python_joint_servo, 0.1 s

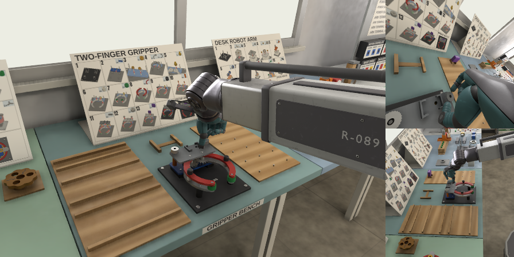R joints -6 79 91 -34 -59 65, 691 -11 67, -1 0 -100, 69 -73 -1, 11, tips 18 26 104, 17 70 106, 7 34 79, -8 29 71, -18 31 64. Torso joints 637. Base. Camera 83 401 510, 75 -45 -48, -49 -87 5
arm.servo_j([-0.105, 1.371, 0.091, -0.586, -1.035, 1.136])
arm.gripper.move(0.011)
arm.move_thumb(0.018, 0.026, 0.104)
arm.move_index(0.017, 0.070, 0.106)
arm.move_middle(0.007, 0.034, 0.079)
arm.move_ring(-0.008, 0.029, 0.071)
arm.move_little(-0.018, 0.031, 0.064)
torso.move(0.637)
base.move(0.000, 0.000, 0.000)

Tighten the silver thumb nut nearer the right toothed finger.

arm.servo_j([-0.024, 1.361, 0.065, -0.330, -0.781, 0.561])
arm.gripper.move(0.010)
arm.move_thumb(0.017, 0.026, 0.104)
arm.move_index(0.017, 0.069, 0.106)
arm.move_middle(0.007, 0.035, 0.084)
arm.move_ring(-0.008, 0.030, 0.074)
arm.move_little(-0.018, 0.032, 0.069)
